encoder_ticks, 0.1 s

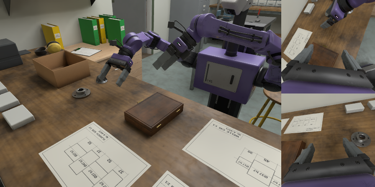R joints 131 45 63 77 79 57 12, 720 -281 101, 81 10 -57, 12 -99 0, 94. L joints 137 4 71 56 114 71 -51, 595 -101 174, 49 -50 -71, -87 -26 -41, 94. Torso joints 446. Camera 1142 289 461, -62 -58 -53, -67 74 -2
3540,2555,2765,2922,2942,2700,2190,94,3606,2090,2852,2688,3341,2854,1472,94,446

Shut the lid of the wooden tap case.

done
